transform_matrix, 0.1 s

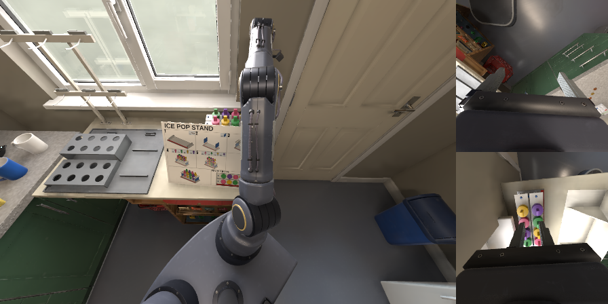R 417 -605 299, 0 1 -100, -70 71 0, 28. L 343 463 321, 0 0 -100, 0 100 0, 110. Base. Head -45 53. Camera 25 -53 689, 43 -43 -80, -70 -71 0
right matrix: -0.714 -0.700 0.003 0.417 -0.700 0.714 0.005 -0.605 -0.006 0.002 -1.000 0.299; gripper: 0.028
left matrix: -1.000 0.000 -0.002 0.343 0.000 1.000 0.000 0.463 0.002 0.000 -1.000 0.321; gripper: 0.110
base: 0.000 0.000 0.000
head: -0.780 0.918

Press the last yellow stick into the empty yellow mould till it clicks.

done
